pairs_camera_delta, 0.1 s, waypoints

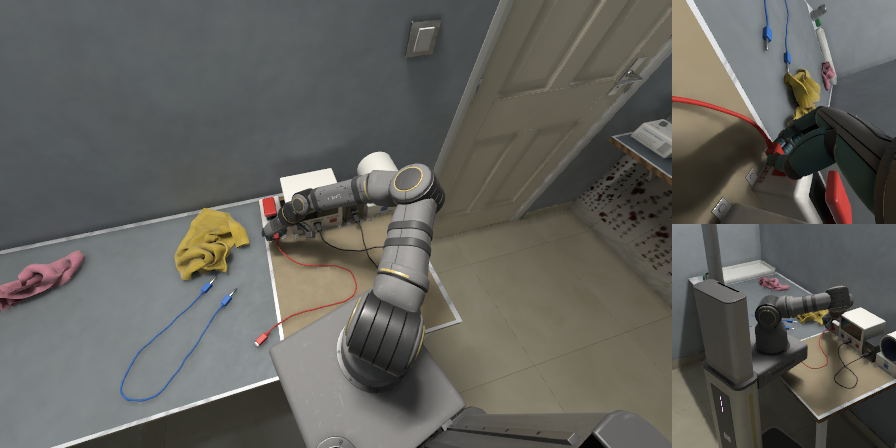R -196 39 877, -11 31 94, -94 27 -19, 11, tips 15 28 104, 18 52 105, 4 52 105. Base. Head -30 54. Camera 777, 0 -59 -81

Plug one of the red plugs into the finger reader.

position x=+2 y=-11 z=+9 rotation rx=+0.2 ry=+0.4 rz=+0.6 grip=-10 thumb thumb_x=+6 thumb_y=+43 thumb_z=-30 index index_x=-2 index_y=-32 index_z=-19 middle middle_x=+1 middle_y=-18 middle_z=-10 | base forward=+0 left=+0 turn_left=+0.0 | head pan=+0.1 tilt=+0.0
